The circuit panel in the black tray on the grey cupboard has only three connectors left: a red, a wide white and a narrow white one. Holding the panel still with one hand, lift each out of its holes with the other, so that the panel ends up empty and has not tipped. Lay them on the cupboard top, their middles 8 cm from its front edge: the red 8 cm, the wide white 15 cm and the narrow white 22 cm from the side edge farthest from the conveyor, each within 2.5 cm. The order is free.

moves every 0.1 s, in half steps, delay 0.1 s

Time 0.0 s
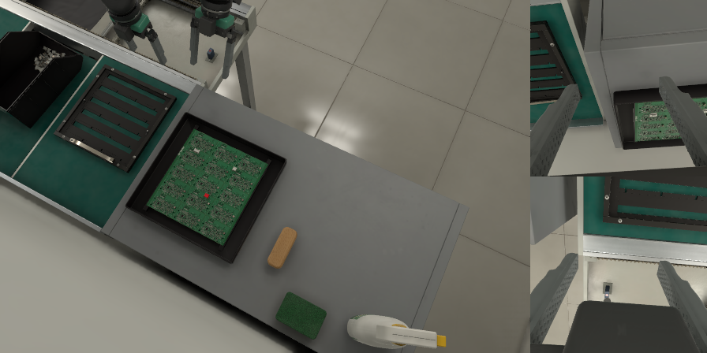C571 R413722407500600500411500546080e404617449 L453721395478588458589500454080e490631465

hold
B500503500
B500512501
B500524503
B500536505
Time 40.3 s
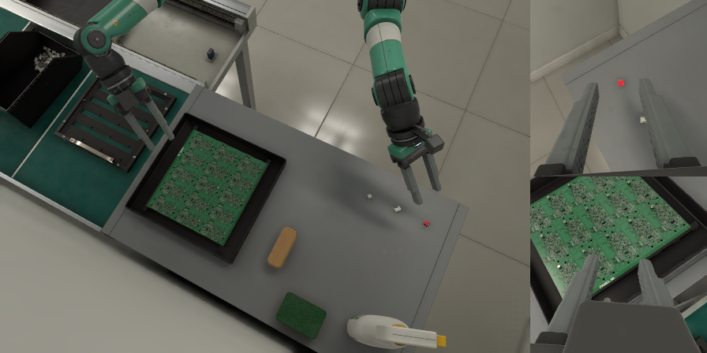C571 R429717343541570442411517458040e438668428 L574713310540570441418500443040e550676406

done
